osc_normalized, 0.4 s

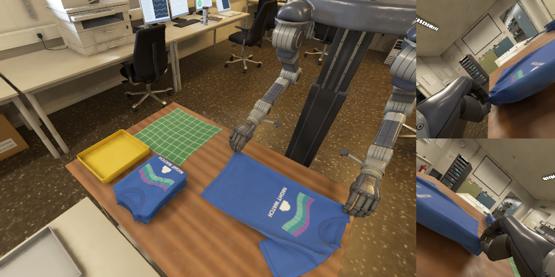R 395 -191 858, 55 0 -83, 83 0 55, 0, tips 16 43 122, 21 57 125, 4 57 125, -12 53 122, -27 55 109. L 396 254 857, 55 0 -83, -83 -1 -55, 1, tips 16 -43 121, 21 -60 125, 4 -59 124, -12 -56 122, -28 -57 109. Base. Camera 977 95 1514, -58 -46 -68, -63 78 1

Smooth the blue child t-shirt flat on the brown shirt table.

[-0.173, 0.002, -0.100, 0.001, -0.022, 0.000, 1.00, 0.000, 0.000, 0.000, 0.000, 0.000, 0.000, 0.000, 0.000, 0.000, 0.000, 0.000, 0.000, 0.000, 0.000, 0.000, -0.176, -0.001, -0.106, -0.004, -0.007, 0.001, 1.00, 0.000, 0.000, 0.000, 0.000, 0.000, 0.000, 0.000, 0.000, 0.000, 0.000, 0.000, 0.000, 0.000, 0.000, 0.000, 0.000, 0.000, 0.000]
